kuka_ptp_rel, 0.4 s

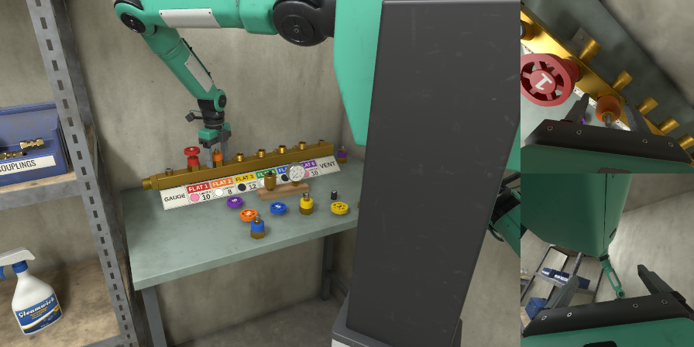R joints -39 1 -19 121 116 -88 50, 158 25 331, -13 79 60, 90 -16 41, 110. L joints 39 93 -87 93 90 -41 -95, 318 669 103, 0 0 -100, 100 -10 0, 65. Torso joints 880. Base. Camera -581 -16 609, 77 45 -45, 49 -87 -2

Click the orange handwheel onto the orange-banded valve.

L: PTP_REL {A1 0.27, A2 0.45, A3 0.50, A4 0.44, A5 -0.01, A6 -1.18, A7 -0.14}
L: GRIP(69.7)
